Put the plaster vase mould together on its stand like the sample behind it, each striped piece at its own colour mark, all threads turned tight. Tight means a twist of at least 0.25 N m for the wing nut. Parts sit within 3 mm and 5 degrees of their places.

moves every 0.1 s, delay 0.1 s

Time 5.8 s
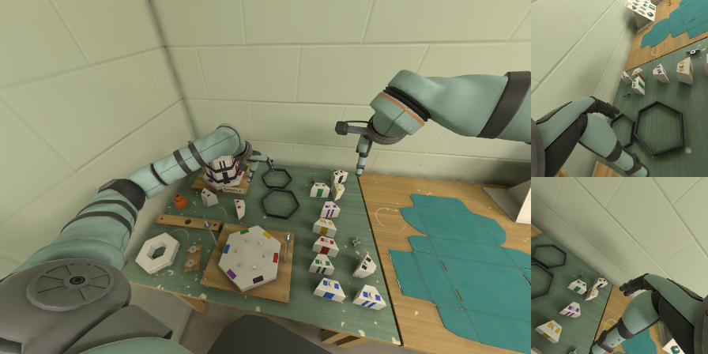C543 R558572333500600500541500591081t513490603i518589604m503590605e599518256 L494610365500600499419500442081t513510603i518411604m503410605e413579313 E524538

Re499496501 L501497499e502496498
R501497498 Le502497498
L500497498
hold
hold
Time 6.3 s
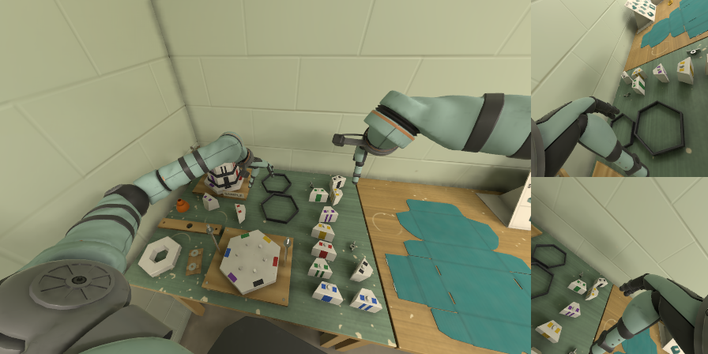C543 R559577334500600500541500591081t513490603i518589604m503590605e600520258 L494614366500600500419500442081t513510603i518411604m503410605e415581314 E524538

hold
hold
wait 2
R498499498500500502500
R493503497499500506500
R487508495498501512500e503508502
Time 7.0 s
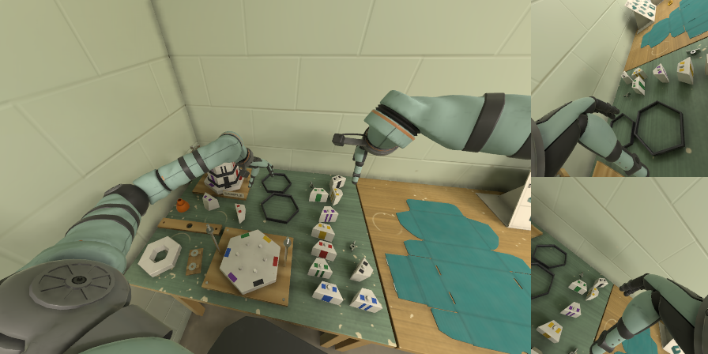C543 R558577334499600500541501591081t513490603i518589604m503590605e600520258 L494614366500600500419500442081t513510603i518411604m503410605e415581314 E524538

R479512492496501518500e506510500
R471514489495502525500e507517502
R464513486493505532500e509520501
R459508485491507538500e510524500
R455500485488510544500e512528499
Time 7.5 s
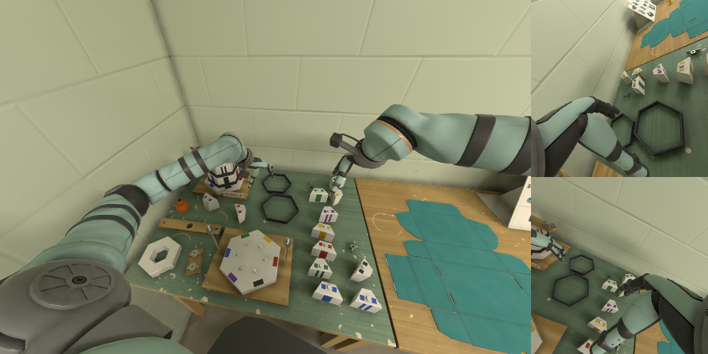C543 R543584330460591493540525588081t513490603i518589604m503590605e603528259 L494615366500600500419500442081t513510603i518411604m503410605e415582314 E524538

R455491486485514550500e514533497
R460479490482519555500e515535494
R470469495478523559500e515538492
R486461504474527562500e514538490
R505460514469530564500e514541487
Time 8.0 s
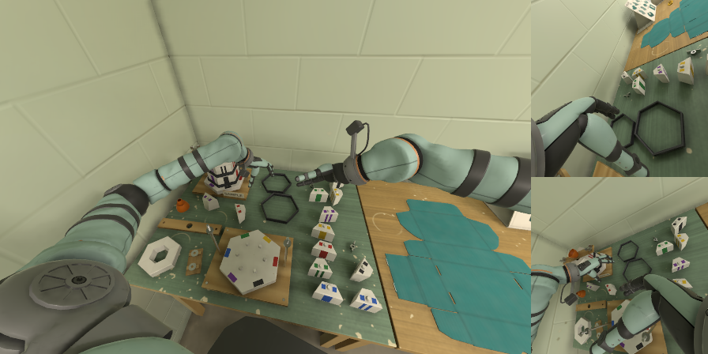C543 R519574325401516500513577563081t513490603i518589604m503590605e610544256 L494614366500600500419500442081t513510603i518411604m503410605e415581313 E524538

R526465522465533566500e513545483
R547479527462535566500
R565497529460536566500
R577519524459537565500e508544475
R582541514458538562500e507543472
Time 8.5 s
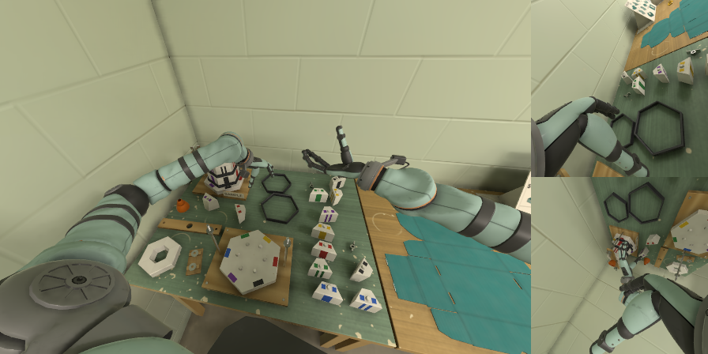C543 R539559341463442573434571524081t513490603i518589604m503590605e617564247 L494614366500600500419500442081t513510603i518411604m503410605e415581314 E524538

R579558500458537559500e505537472
R570567486459537557500e504531472
R557567473461536554500e503524474
R543560464465534550500e503518476
R529549460469531547500
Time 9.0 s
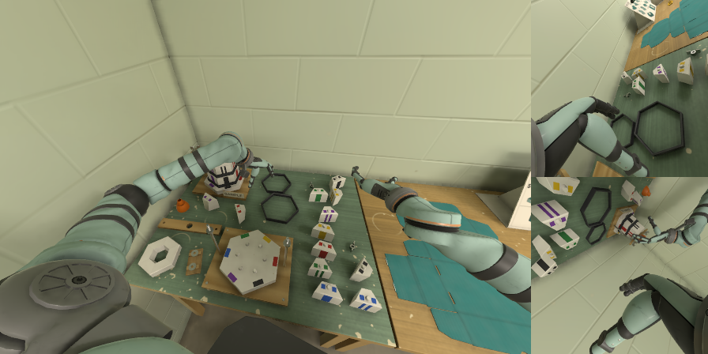C543 R581593339552526581416503553081t513490603i518589604m503590605e620582231 L494614366500600500419500442081t513510603i518411604m503410605e414581314 E524538

R518536460473529543500
R510524463476527539500
R504514466479525534500e502503489
R500507470482521529500e502502491
R498502475485518524500e502500493
